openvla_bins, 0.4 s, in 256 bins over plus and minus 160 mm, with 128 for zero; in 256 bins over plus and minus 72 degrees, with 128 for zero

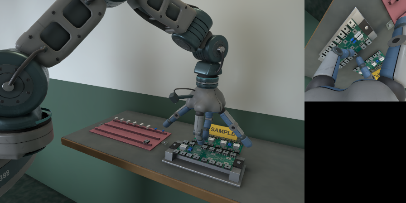R 153 108 636, 1 95 32, 51 -28 81, 13, tips 0 -16 157, 124 0 138, 0 16 157, -124 0 138. Base. Camera 341, 3 -96 -27

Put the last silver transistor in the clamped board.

73 112 146 126 129 124 42 128 125 128 128 128 128 128 131 128 128 128 128 128 128 128
